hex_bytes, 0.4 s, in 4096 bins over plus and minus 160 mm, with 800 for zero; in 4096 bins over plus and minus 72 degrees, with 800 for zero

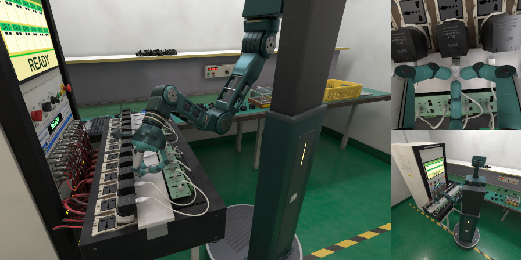R -161 381 531, -19 98 -7, 31 13 94, 17, tips 0 -17 137, 15 9 137, -13 8 136. Base. Camera 540, -1 41 91, 100 2 0

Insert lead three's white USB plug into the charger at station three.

8187E77FB800800800E82800800800800800800800800800800800800
